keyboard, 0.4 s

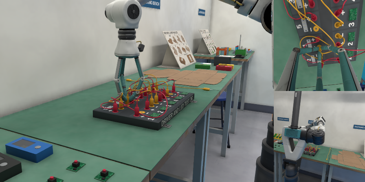R -34 246 872, 0 100 0, 39 0 -92, 6, tips 0 -7 198, 9 6 199, -8 5 199. Base. Camera 1102, 0 25 97, 100 -1 0

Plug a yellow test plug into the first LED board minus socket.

> f10 w2 z57 thumb 0 8 -6 index -10 -5 -9 middle 10 -5 -9
